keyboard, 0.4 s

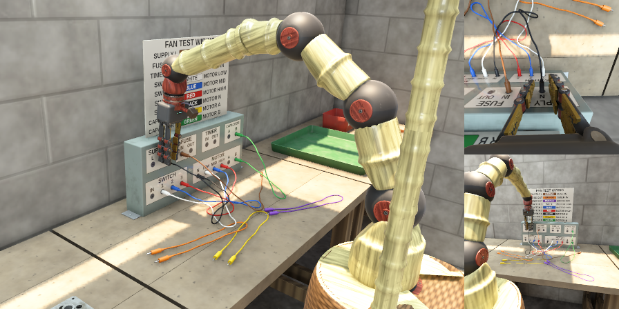R -176 486 1286, -7 100 6, -57 0 -82, 34. Base. Camera 681, 1 35 94, 100 -4 0

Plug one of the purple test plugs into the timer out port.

> d62 r20 s11 q9
